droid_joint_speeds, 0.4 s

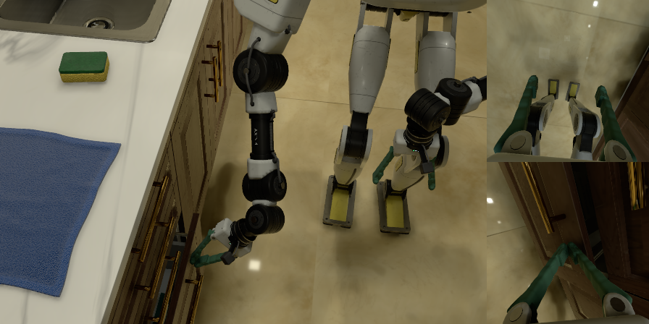R joints 61 17 -59 35 11 -64 42, 556 -504 220, 14 -70 -70, -14 -72 68, 0. L joints 36 1 -50 104 5 -104 46, 355 5 400, 0 0 -100, 0 -100 0, 124. Torso joints 323. Camera 1305 -263 1518, -64 -10 -76, -15 99 0

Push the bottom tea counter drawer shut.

[0.07, -0.03, -0.04, -0.31, 0.01, 0.18, 0.03, 1.00, 0.00, 0.00, 0.00, 0.00, 0.00, 0.00, 0.00, 0.00, 0.000]
